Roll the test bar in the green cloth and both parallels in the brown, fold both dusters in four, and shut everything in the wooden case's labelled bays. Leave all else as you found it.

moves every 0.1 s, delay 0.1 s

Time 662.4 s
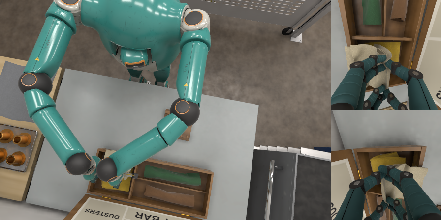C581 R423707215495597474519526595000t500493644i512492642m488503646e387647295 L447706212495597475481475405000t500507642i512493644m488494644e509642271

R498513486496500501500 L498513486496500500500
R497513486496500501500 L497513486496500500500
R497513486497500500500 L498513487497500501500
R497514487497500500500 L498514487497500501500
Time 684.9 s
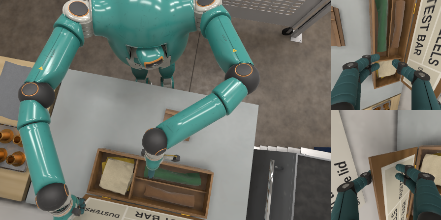C581 R414676180489582443516558580040t500471645i512528646m488528646e396637283 L483679227493593463483462409027t500522645i512479647m488478647e548624292

R502499508503500500500
R501499508503500499500t500498500m500501500
R501499505
hold
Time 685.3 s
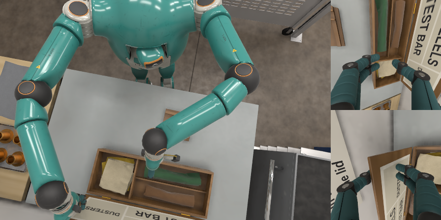C581 R415675183489583446516555582046t500467646i512530647m488530647e394636284 L483679227493593463483462409027t500522645i512479647m488478647e548624292

hold
R500500503501500500500i500496500m500496500
R501499507502500500500i500495500m500495500
R501499508502500500500i500495500m500495500
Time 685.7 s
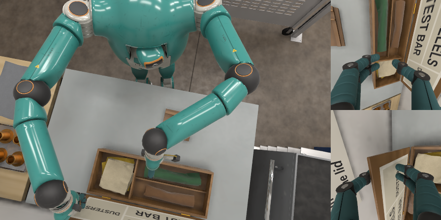C581 R415675185490585448516553583045t500466646i512528647m488529647e393636284 L483679227493593463483462409027t500522645i512479647m488478647e548624292

R501499508502500500500t500504499i500499499m500500499
R501500509t500507499i500498499m500498499
R502500509501500500500t500510498i500496499m500497499
R502501510
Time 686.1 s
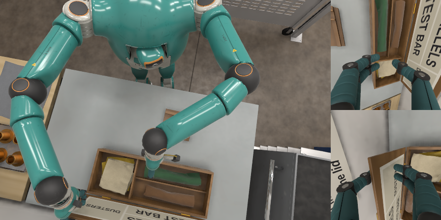C581 R415675188490586449516552584038t500470645i512525646m488525646e391635285 L483679227493593463483462409027t500522645i512479647m488478647e548624292

R502501510501500500500t500508498i500495499m500494499
R501500510t500506499i500495499m500494499
R502500510i500495499
R502501511t500496503i500505502m500504502
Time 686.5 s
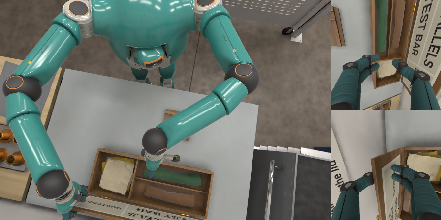C581 R416675193490586450517551585023t500479643i512519645m488519645e387634287 L483679227493593463483462409027t500522645i512479647m488478647e548624292

R502501511t500493503i500506502
R502502512499500500500t500495502
R502502511t500499500e490495506
R501502507m500501500
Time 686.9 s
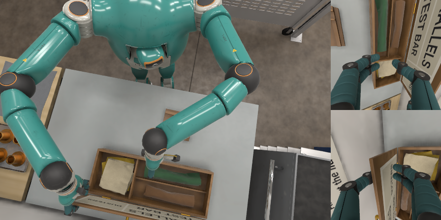C581 R417676197489586449517552584033t500474646i512524647m488524647e383633289 L483679227493593463483462409027t500522645i512479647m488478647e548624292

hold
R501500500
hold
hold
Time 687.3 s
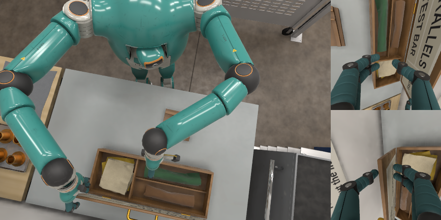C581 R417676198490586449517552584033t500474646i512524647m488524647e381632290 L483679227493593463483462409027t500522645i512479647m488478647e548624292

R500500501t500501500i500499500m500499500
R501501504499500500500
R502502509498500500500t500505499i500496499m500496499
R502503512497500500500t500508498i500494498m500494498
